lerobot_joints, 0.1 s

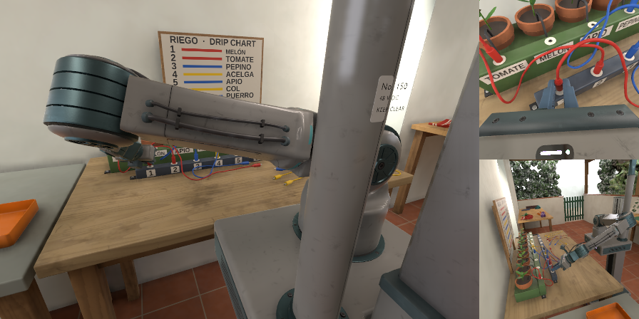R joints -89 74 -66 93 19 22 66, 598 359 62, 77 -27 -57, -33 -94 0, 12. Torso joints 507. Base. Camera -228 299 367, 88 -30 -36, -32 -95 1
{"j1.pos": -88.5, "j2.pos": 74.4, "j3.pos": -65.7, "j4.pos": 92.8, "j5.pos": 19.3, "j6.pos": 21.9, "j7.pos": 65.8, "grip.pos": 11, "t1.pos": 507.3, "forward.pos": 0.0, "left.pos": 0.0, "turn_left.pos": 0.0}

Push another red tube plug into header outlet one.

{"j1.pos": -88.0, "j2.pos": 75.0, "j3.pos": -65.1, "j4.pos": 92.3, "j5.pos": 19.5, "j6.pos": 21.9, "j7.pos": 66.0, "grip.pos": 0, "t1.pos": 507.0, "forward.pos": -0.1, "left.pos": 0.0, "turn_left.pos": 0.0}
